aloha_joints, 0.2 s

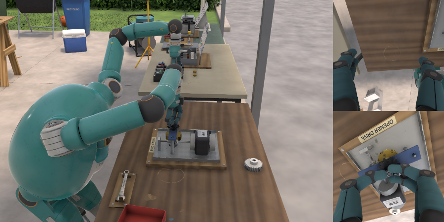R joints 138 19 -75 79 108 -94 16, 408 156 129, 0 0 -100, 25 97 0, 2, tips 0 -11 129, 12 7 130, -12 7 130. L joints 72 134 -33 99 -53 99 -85, 349 498 238, 0 0 -100, 0 -100 0, 126, tips 0 75 145, 12 -74 147, -12 -74 147. Torso joints 350. Base. Camera 651 -1141 829, -19 88 -44, 98 21 0
[1.261, 2.347, -0.571, 1.731, -0.925, 1.737, -1.483, 1.00, 0.000, 0.075, 0.145, 0.012, -0.074, 0.147, -0.012, -0.074, 0.147, 2.415, 0.328, -1.300, 1.381, 1.876, -1.635, 0.282, 0.01, 0.000, -0.011, 0.129, 0.012, 0.007, 0.130, -0.012, 0.007, 0.130, 0.350, 0.000, 0.000, 0.000]

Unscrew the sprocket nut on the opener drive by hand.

[1.260, 2.346, -0.574, 1.734, -0.926, 1.733, -1.482, 1.00, 0.000, 0.075, 0.145, 0.012, -0.074, 0.147, -0.012, -0.074, 0.147, 2.391, 0.322, -1.273, 1.377, 1.852, -1.656, -0.205, 0.00, 0.000, -0.008, 0.127, 0.012, 0.003, 0.128, -0.012, 0.005, 0.129, 0.351, 0.000, 0.000, 0.000]
